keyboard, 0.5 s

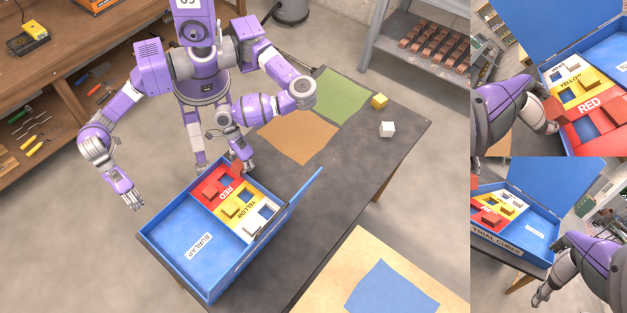R -438 1121 594, 0 100 0, 67 0 -74, 96, tips 15 -12 123, 21 106 124, 4 106 125, -13 107 122. L -47 1170 732, -11 99 0, -75 -8 66, 44, tips 15 -16 124, 23 -76 126, 6 -76 125, -10 -43 55. Base. Camera 1300, -5 83 55, 100 6 0

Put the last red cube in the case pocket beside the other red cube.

L> a45 f43 s6 e1 x15
